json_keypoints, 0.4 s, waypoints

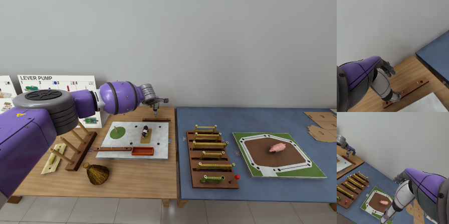R 274 -401 471, 0 0 -100, 100 0 0, 96, tips 15 -12 123, 21 106 124, 4 106 125, -13 107 122. L 648 75 72, -1 0 -100, -100 0 1, 54, tips 15 -12 124, 24 -81 126, 6 -81 125, -10 -40 66. Base. Head 0 45. Camera 156 0 548, 71 0 -70, 0 -100 0
{"right": {"points": [273.9, -401.0, 590.9, 216.1, -400.7, 470.8, 332.1, -400.7, 470.9], "thumb": [14.9, -12.0, 123.1], "index": [21.1, 105.6, 124.2], "middle": [3.9, 106.3, 125.3], "ring": [-12.6, 106.7, 121.6]}, "left": {"points": [649.3, 75.5, 192.5, 611.5, 75.2, 72.7, 685.4, 75.1, 72.2], "thumb": [15.1, -12.4, 124.2], "index": [23.6, -81.3, 125.5], "middle": [6.2, -81.4, 125.4], "ring": [-9.9, -40.1, 65.8]}, "base": [0.0, 0.0, 0.000], "head": [0.001, 0.780]}

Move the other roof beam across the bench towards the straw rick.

{"right": {"points": [273.5, -400.6, 591.1, 215.7, -400.3, 471.0, 331.7, -400.2, 471.2]}, "left": {"points": [650.7, 75.0, 133.7, 613.6, 75.6, 13.7, 687.6, 75.5, 13.6], "thumb": [15.0, -12.4, 124.2], "index": [23.6, -81.2, 125.6], "middle": [6.2, -81.5, 125.3], "ring": [-9.9, -40.0, 65.6]}, "base": [-0.1, 0.0, 0.000]}
